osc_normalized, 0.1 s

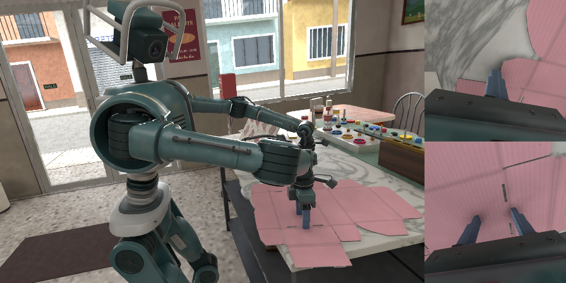R 480 -50 15, 0 0 -100, -6 -100 0, 64. L 596 225 22, 6 0 -100, -4 -100 0, 0. Base. Camera 245 -745 530, -4 95 -30, 99 1 -11

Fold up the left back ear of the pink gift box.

[0.000, 0.000, 0.000, 0.000, 0.000, 0.000, -0.16, 0.001, -0.019, 0.049, 0.000, 0.000, 0.000, 1.00, 0.000, 0.000, 0.000]
